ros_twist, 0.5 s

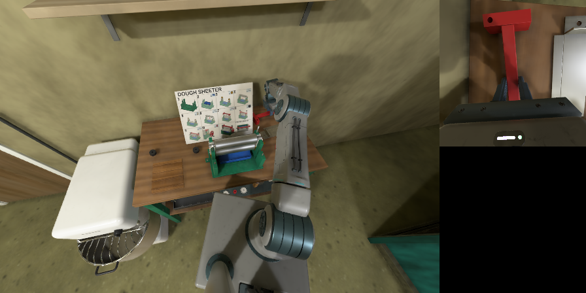R 795 -25 30, 15 -21 -97, -83 -55 -1, 23. Base. Head 11 56. Camera -7 164 734, 54 11 -83, 20 -98 0

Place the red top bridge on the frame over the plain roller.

twist: {linear: {x: -0.070, y: -0.036, z: 0.115}, angular: {x: 0.00, y: 0.00, z: -0.01}}
gripper: {position: 0.013}
cmd_vel: {linear: {x: 0.000, y: 0.000}, angular: {z: 0.000}}
head: {pan: 0.00, tilt: 0.00}
